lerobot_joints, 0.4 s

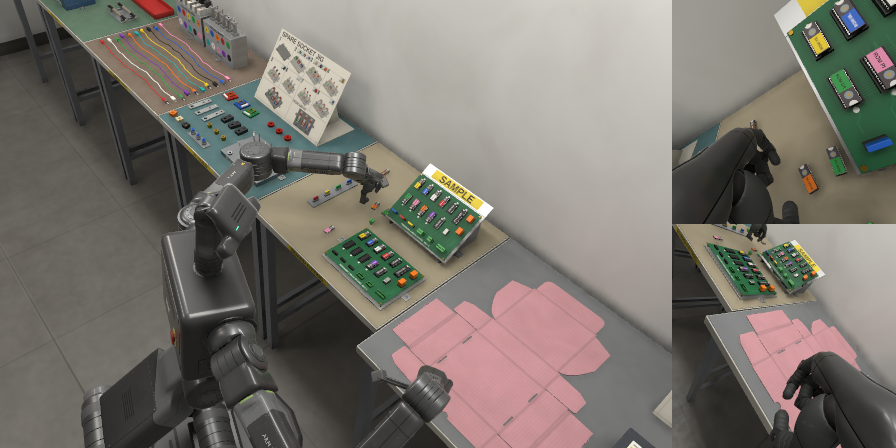R joints 43 82 -8 105 106 -85 -24, 413 -401 152, 0 0 -100, 71 71 0, 5, tips 18 32 107, 18 61 108, 7 44 75, -10 40 66, -21 39 59. L joints 93 49 -83 79 54 -76 65, 642 371 37, -1 0 -100, -84 -54 1, 28, tips 16 -17 107, 16 -77 108, 6 -44 74, -10 -40 66, -22 -39 60. Torso joints 215. Base. Camera -55 -916 1346, 29 65 -70, 93 -36 5
{"right_j1.pos": 42.9, "right_j2.pos": 81.7, "right_j3.pos": -8.1, "right_j4.pos": 104.6, "right_j5.pos": 106.3, "right_j6.pos": -85.2, "right_j7.pos": -23.5, "right_grip.pos": 5, "right_thumb_x.pos": 17.7, "right_thumb_y.pos": 32.4, "right_thumb_z.pos": 106.6, "right_index_x.pos": 18.1, "right_index_y.pos": 61.4, "right_index_z.pos": 107.9, "right_middle_x.pos": 6.5, "right_middle_y.pos": 43.8, "right_middle_z.pos": 74.7, "right_ring_x.pos": -9.8, "right_ring_y.pos": 40.3, "right_ring_z.pos": 66.0, "right_little_x.pos": -21.4, "right_little_y.pos": 39.2, "right_little_z.pos": 59.4, "left_j1.pos": 93.2, "left_j2.pos": 49.4, "left_j3.pos": -83.5, "left_j4.pos": 78.9, "left_j5.pos": 54.1, "left_j6.pos": -76.3, "left_j7.pos": 64.7, "left_grip.pos": 29, "left_thumb_x.pos": 16.2, "left_thumb_y.pos": -17.1, "left_thumb_z.pos": 106.9, "left_index_x.pos": 16.1, "left_index_y.pos": -77.0, "left_index_z.pos": 107.6, "left_middle_x.pos": 6.3, "left_middle_y.pos": -43.6, "left_middle_z.pos": 74.3, "left_ring_x.pos": -10.0, "left_ring_y.pos": -40.1, "left_ring_z.pos": 66.2, "left_little_x.pos": -21.5, "left_little_y.pos": -39.0, "left_little_z.pos": 59.7, "t1.pos": 215.2, "forward.pos": 0.0, "left.pos": 0.0, "turn_left.pos": 0.0}

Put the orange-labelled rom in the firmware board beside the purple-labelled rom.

{"right_j1.pos": 42.6, "right_j2.pos": 81.7, "right_j3.pos": -8.1, "right_j4.pos": 104.6, "right_j5.pos": 106.3, "right_j6.pos": -85.0, "right_j7.pos": -23.6, "right_grip.pos": 6, "right_thumb_x.pos": 17.8, "right_thumb_y.pos": 32.2, "right_thumb_z.pos": 106.5, "right_index_x.pos": 18.1, "right_index_y.pos": 61.4, "right_index_z.pos": 107.7, "right_middle_x.pos": 5.7, "right_middle_y.pos": 43.1, "right_middle_z.pos": 74.6, "right_ring_x.pos": -9.8, "right_ring_y.pos": 39.7, "right_ring_z.pos": 66.6, "right_little_x.pos": -21.5, "right_little_y.pos": 38.8, "right_little_z.pos": 59.2, "left_j1.pos": 93.3, "left_j2.pos": 48.5, "left_j3.pos": -85.5, "left_j4.pos": 77.5, "left_j5.pos": 54.0, "left_j6.pos": -74.6, "left_j7.pos": 65.8, "left_grip.pos": 29, "left_thumb_x.pos": 15.7, "left_thumb_y.pos": -16.4, "left_thumb_z.pos": 106.8, "left_index_x.pos": 16.0, "left_index_y.pos": -76.3, "left_index_z.pos": 107.7, "left_middle_x.pos": 6.3, "left_middle_y.pos": -43.6, "left_middle_z.pos": 75.1, "left_ring_x.pos": -9.9, "left_ring_y.pos": -40.2, "left_ring_z.pos": 66.7, "left_little_x.pos": -21.3, "left_little_y.pos": -39.0, "left_little_z.pos": 59.7, "t1.pos": 216.2, "forward.pos": -0.1, "left.pos": 0.1, "turn_left.pos": 0.0}
